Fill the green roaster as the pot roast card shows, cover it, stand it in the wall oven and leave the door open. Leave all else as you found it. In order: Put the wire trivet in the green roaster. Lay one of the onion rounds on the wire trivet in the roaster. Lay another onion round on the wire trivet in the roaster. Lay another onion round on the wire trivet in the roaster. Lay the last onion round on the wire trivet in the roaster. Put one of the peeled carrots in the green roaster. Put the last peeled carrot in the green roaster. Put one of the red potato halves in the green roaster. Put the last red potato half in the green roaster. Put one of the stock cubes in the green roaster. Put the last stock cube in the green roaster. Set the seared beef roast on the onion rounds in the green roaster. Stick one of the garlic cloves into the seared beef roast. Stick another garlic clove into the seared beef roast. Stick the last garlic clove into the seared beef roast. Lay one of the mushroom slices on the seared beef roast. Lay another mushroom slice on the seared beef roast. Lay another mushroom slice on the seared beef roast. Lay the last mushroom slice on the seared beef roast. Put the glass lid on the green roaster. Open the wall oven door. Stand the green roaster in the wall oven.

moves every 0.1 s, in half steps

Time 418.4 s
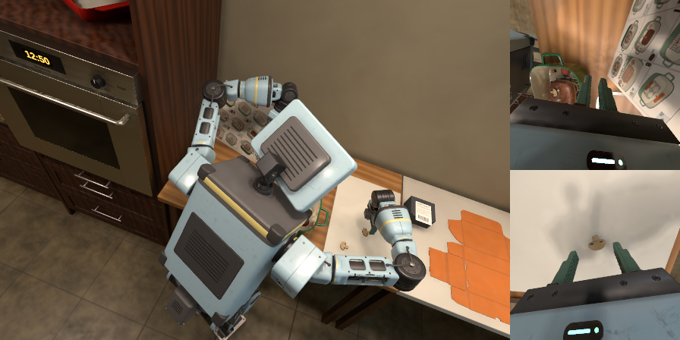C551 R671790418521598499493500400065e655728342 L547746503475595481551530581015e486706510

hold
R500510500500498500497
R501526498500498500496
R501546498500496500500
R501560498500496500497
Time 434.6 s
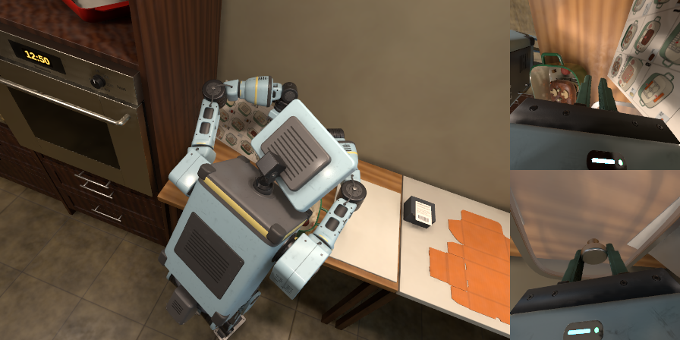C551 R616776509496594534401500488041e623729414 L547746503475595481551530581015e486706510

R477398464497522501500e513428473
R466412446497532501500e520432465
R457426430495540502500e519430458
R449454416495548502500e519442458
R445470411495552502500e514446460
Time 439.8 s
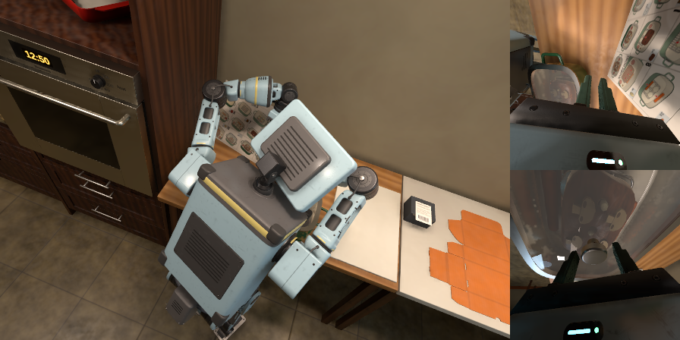C551 R572774437534594505484500599062e617694402 L547746503475595481551530581015e486706510

R500486500
R505464498
R516440495
R544434488
R575446481
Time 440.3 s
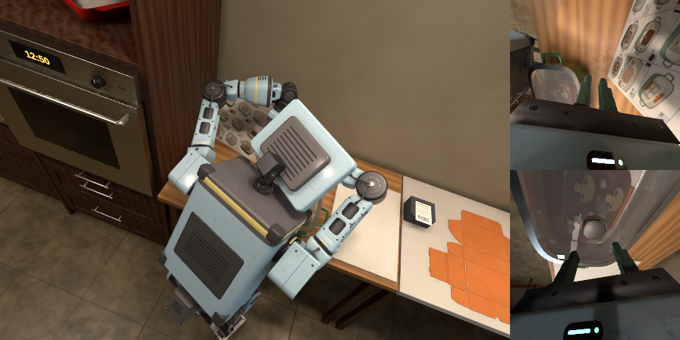C551 R579762436534594506484500599062e621690395 L547746503475595481551530581015e486706510

R591462478
R588470479501502498500
R567476483e536500440
R543484490e521498459
R522492494
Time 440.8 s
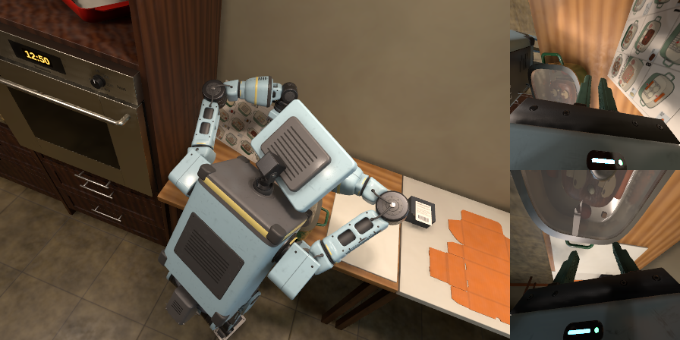C551 R596755431534594506484499599062e634690378 L547746503475595481551530581015e486706510

hold
R502500501
hold
hold
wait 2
R502498501
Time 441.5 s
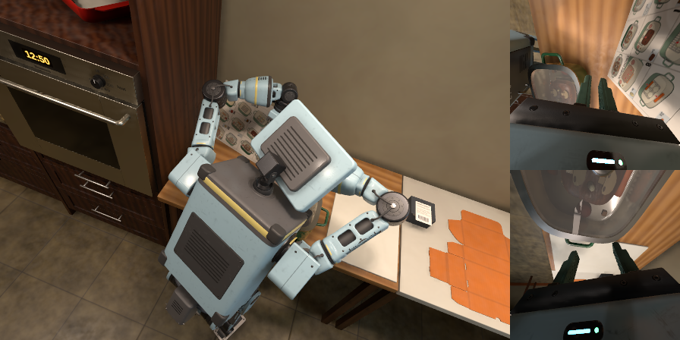C551 R597755431534594506485500599062e634690377 L547746503475595481551530581015e486706510

hold
hold
hold
B497499501
B490496502
R499500497 B481491504
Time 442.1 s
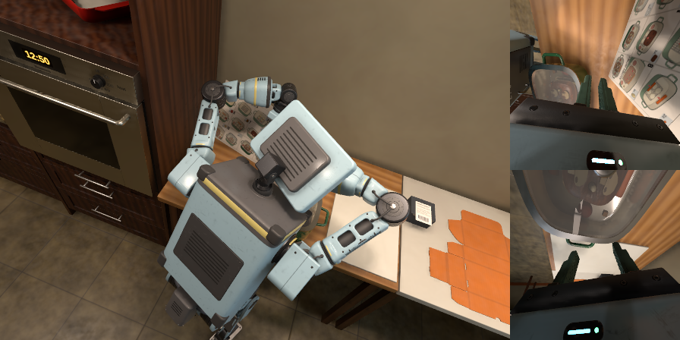C551 R596755430534594506484500599062e634690376 L546747501475595480551530581015e485706508

B471487506
B462483507
B454479509
B448476510
B443474511
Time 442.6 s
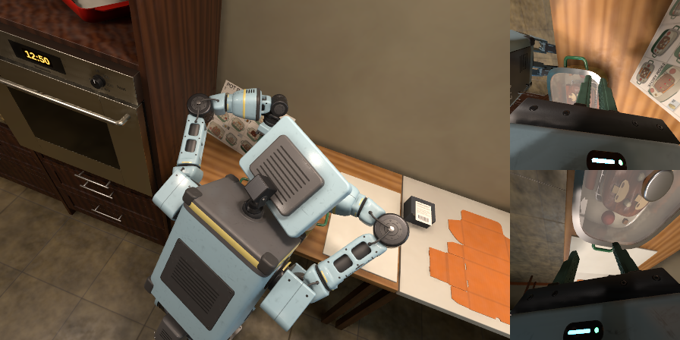C551 R587755407534594507481500598062e627691357 L534747477475595480548530582015e474706485

B440473512
B439472513
B438472513
B440473512
B443474511
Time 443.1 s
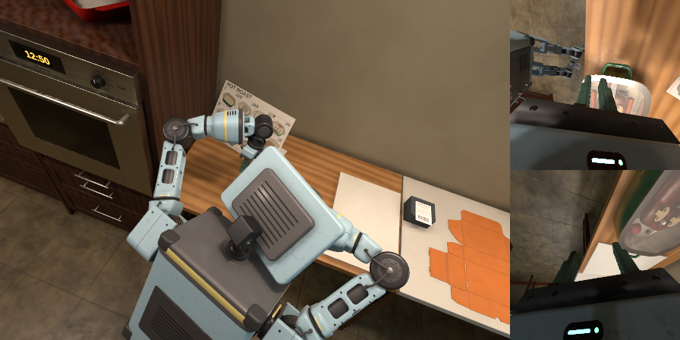C551 R574755376534594509476500597062e617690328 L519746443476595479544530584015e458706449

B447476510
B454479509
B461483508
B469487506
B478490504
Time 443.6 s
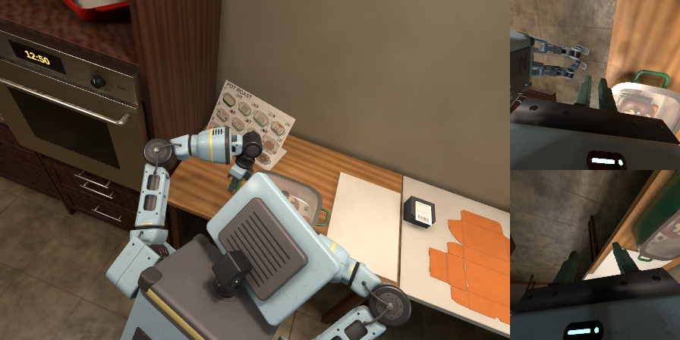C551 R567755355534594510474499596062e610690307 L510746420477595478542530586015e448706422

B488494503
B496498503
B500501508
B500502516
B499503526
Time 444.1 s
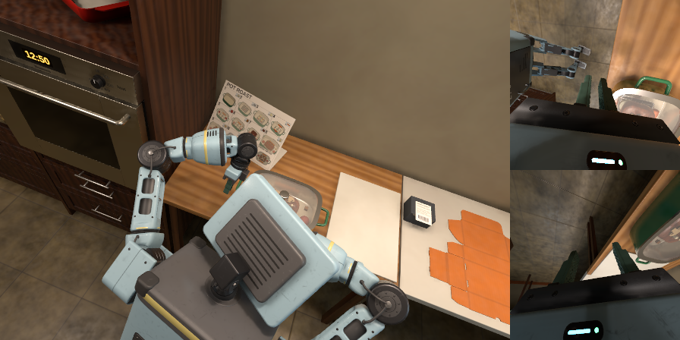C551 R564755356533594511470500595062e609691307 L505747420478595477539530587015e444706418

B498504536
B498505544
B497505552
B497506559
B497507565
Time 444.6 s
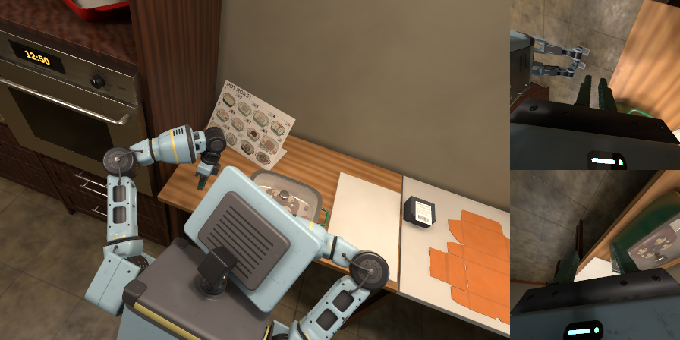C551 R548755369531594517453500588062e602691327 L477746420482595473522530593015e420706408

B497507571
B496508575
B496508579
B496508581
B496508583
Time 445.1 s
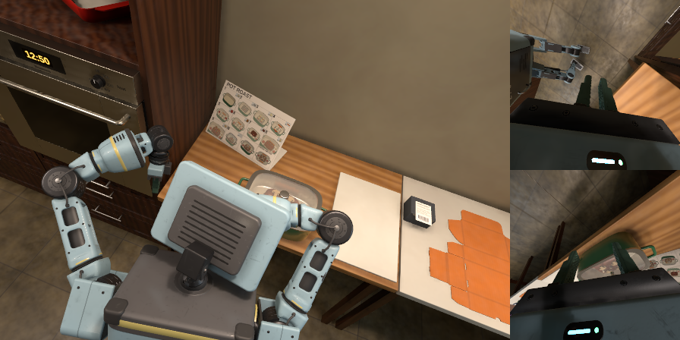C551 R519755383525594525430500571062e583690357 L436746411491595470494530595015e386706384

B496509582
B496509581
B496508580
B496508577
B497507572
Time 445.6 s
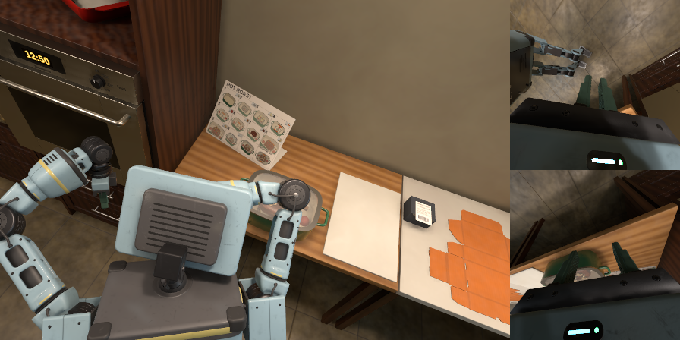C551 R486755387516594531412500547062e554690382 L399746390500595468467530589015e358706349

B497507567
B497506561
B498506554
B498505547
B498504539
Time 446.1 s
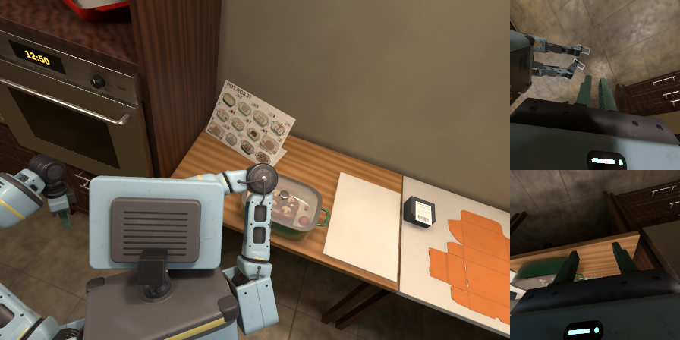C551 R463755384510594534404500528062e530690395 L377746370507595469449530580015e345706319

B499503529
B499502520
B500501511
hold
hold
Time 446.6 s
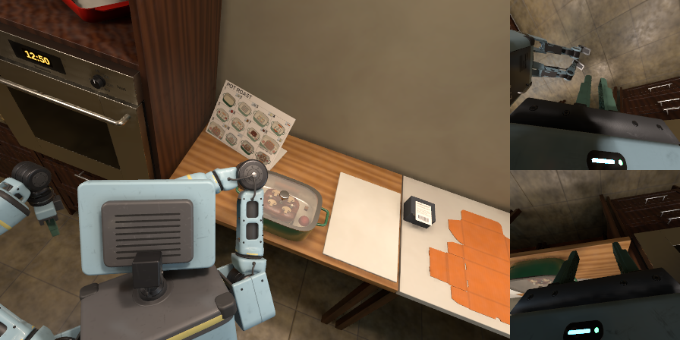C551 R457755383508594534403500523062e522690397 L372746364508595469445530578015e343706309

hold
hold
hold
R484506498497494508472 L502492514508504501540
R462512497494486519500 L504482535518508502500
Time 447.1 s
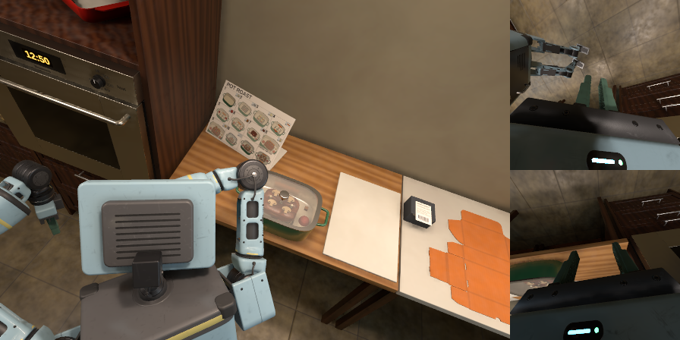C551 R456755383505594533402498521062e522691398 L373746365508595471445528579015e343705310

R430518495487476539500 L508464566534516504500
R402518496482468560500 L510448592546522504500
R390506512482470578500e555578541 L514438609556528505500e526474519
R395488535487478589500 L517434617560530508500e524476517
R427472569497494590500 L517428619562530508500e522482517
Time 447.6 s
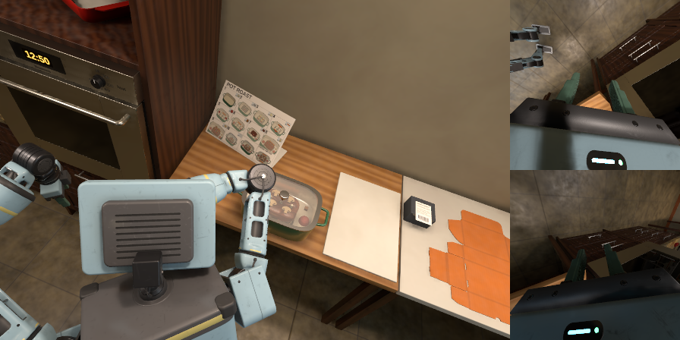C551 R430757387440579516421439503034e532708406 L376730392501599517466484593055e348700315

R465468600503510585500 L517426619561528508500e518490518
R505476616511520570500 L515426619561526514500e520490519
R535486617515526554500 L515424619562524522500e523488523
R556498612519530539500 L513424617561522528500e525492525
R571504606522532529500 L514422615559520528500e525496525
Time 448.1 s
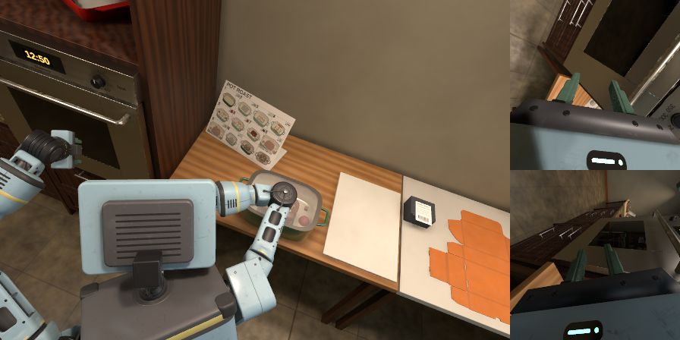C551 R436753417416536539462408504034e556731406 L379710424495575566494434575055e355697321

R583512595526534519500 L514424609557520525500
R590516588527534513500 L514430599554518523500
R597520579528534506500 L511448574540514517500
R602520569528532500500e560526457 L508466547527508511500
R602516557529530496500e556514457 L503484523513504506500
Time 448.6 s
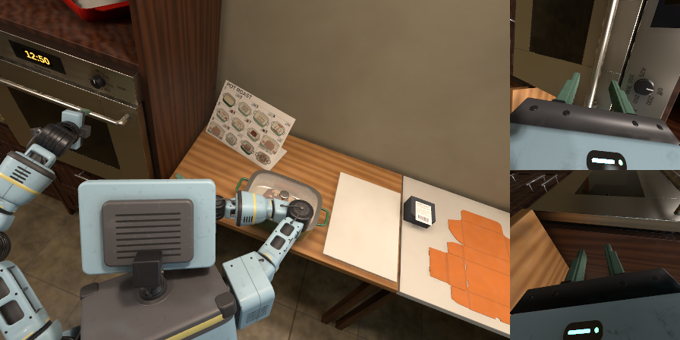C551 R461758438430517569468406490034e575744396 L382696444495547588515413547055e360699328

R595514546527526493500e550510458
R570512533521520493500e534506470 L498498500502500500500
R544510520513514496500
R519504508506506499500
R506500503502502498500
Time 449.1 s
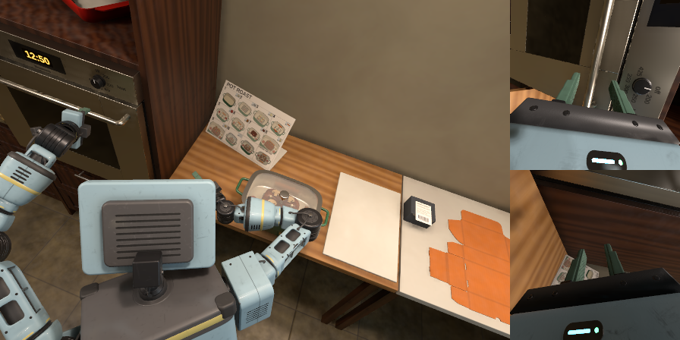C551 R475760444440509579462409482034e583746389 L382696444495546589515412546055e361699328

hold
hold
L503506508500500500491
L508512517
L512524536
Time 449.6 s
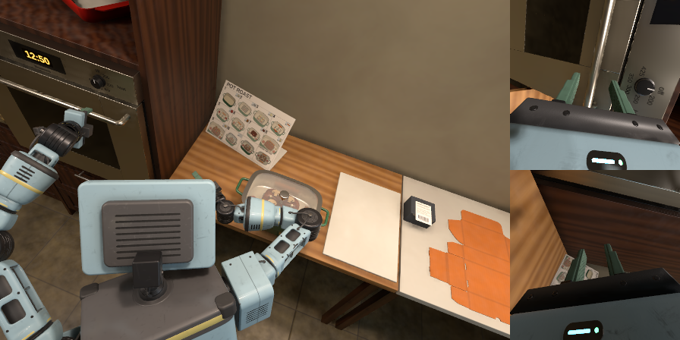C551 R475760444440510580462409482034e583745389 L383697446495546589515412546055e362699330

L512530550500498500500
L511536558e541512544
L505530557
L501522542
L499516526500500500481
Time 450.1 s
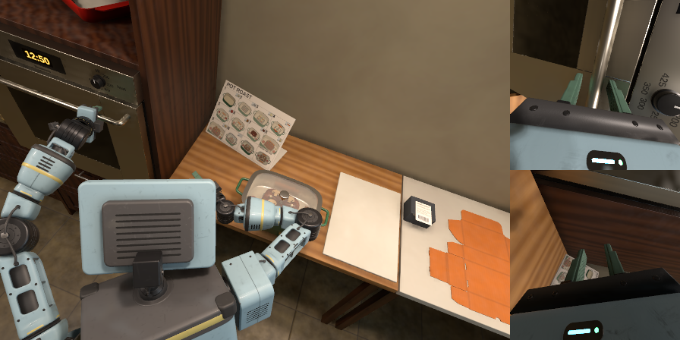C551 R475760444440510580462409482034e583745389 L385705460494546589515413546039e371704340

R500500500 L498506512
hold
hold
L498500498
L495500491
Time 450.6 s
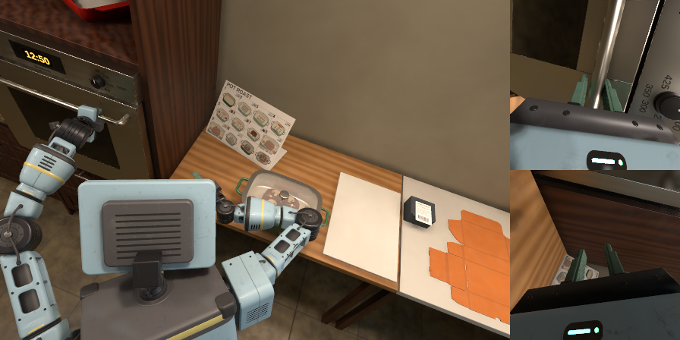C551 R475760444440510580462409482034e583745389 L385706460494546589515413546027e372705341

L492502481502500500500
L487508462504500499500
L479514443504500499500
L472522422506500497500
L466532405506500497500e410508414
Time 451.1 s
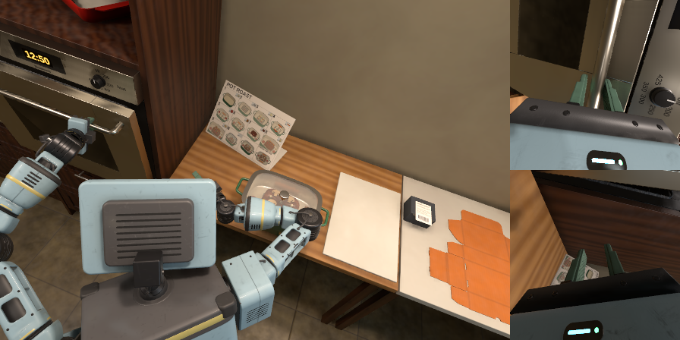C551 R475760444440510579462409482034e583745389 L380708447495541591514410541028e358705330

L461540396506500497500
L461548396508500497500
L462554400509500495500
L464560403507500495500
L466566405506500497500
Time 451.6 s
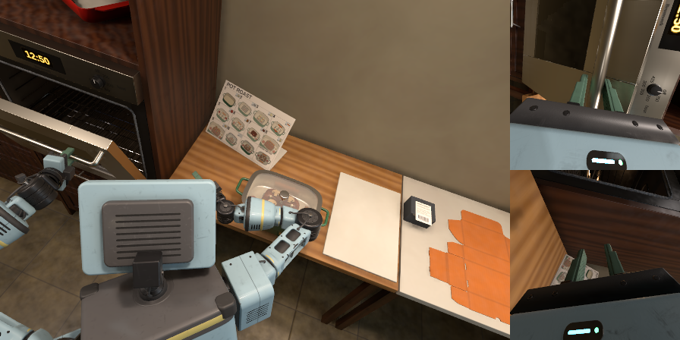C551 R475760444440510579462409482034e583745389 L371719419496532595511406532028e337713305

L466572407506500497500
L467578411506500497500
L468582415506500497500e474558404
L470588420507500495500e482556403
L471594424507500495500
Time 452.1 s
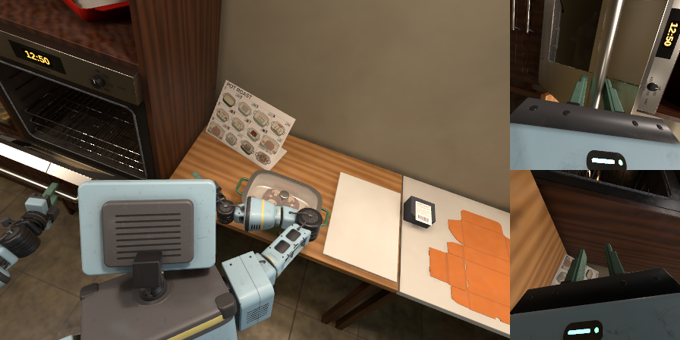C551 R475760444440510579462409482034e583745389 L363737396497522597508403522028e328729278

L473598428506500497500
L474602432506500497500
L477600441506500497500
L481596447504498497500
L484592456504498497500
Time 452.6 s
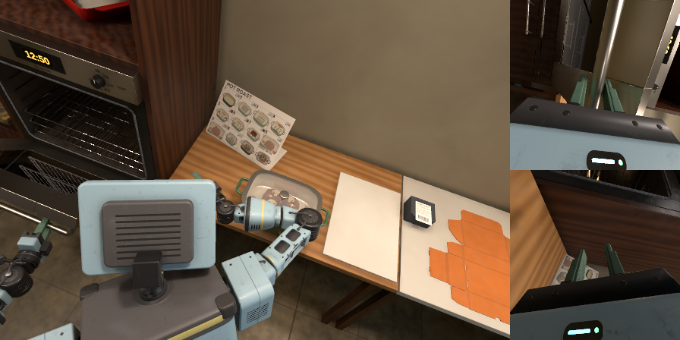C551 R475760444440510579462409482034e583745389 L358760379497514599505401514028e330741255

L485588462504500497500
L484588464504500497500
L484590464506500497500
L486592466506500497500
L486600468506500497500
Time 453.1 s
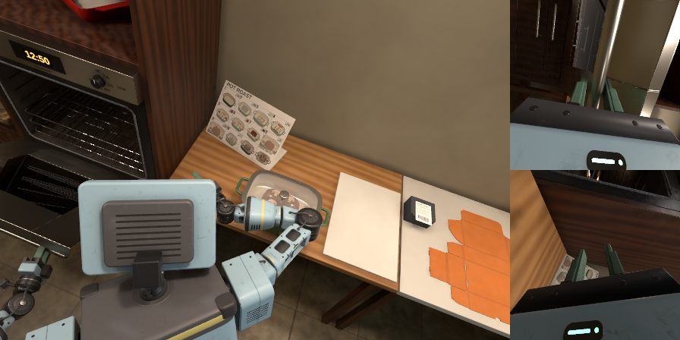C551 R475760444440510580462409482034e583745389 L354781369498506600503400506028e332744249

L488610470506500497500
L487620472507500495500e493536535
L491622477507500495500e494546550
L494616483508500497500e495552556
L496610487506500497500e499556554
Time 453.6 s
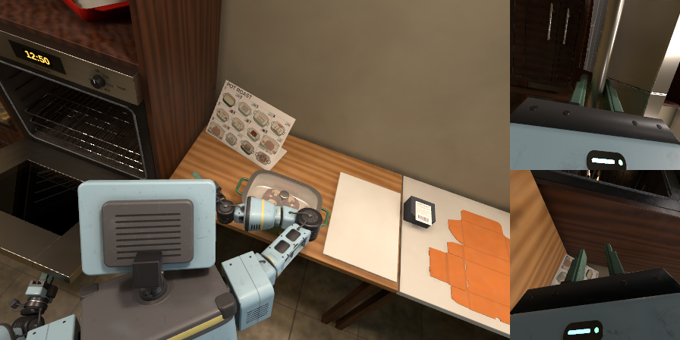C551 R475760444440510580462409482034e583745389 L352809362498497600500400497028e331754258

L499602494506500497500e505560557
L500596498506500497500e509562556
L502590500506500497500
L502582502504500497500
L501566504502500498500
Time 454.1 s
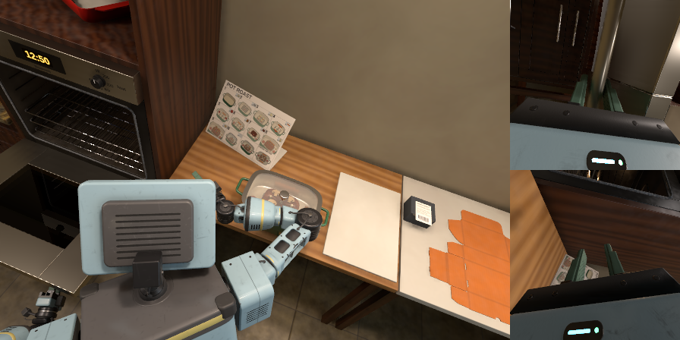C551 R475760444440510580462409482034e583745389 L352830361498491600497400491027e334770271

L501544504
L502526502500500500500
L502514500
L502508500
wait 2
L500500500500500500500
hold
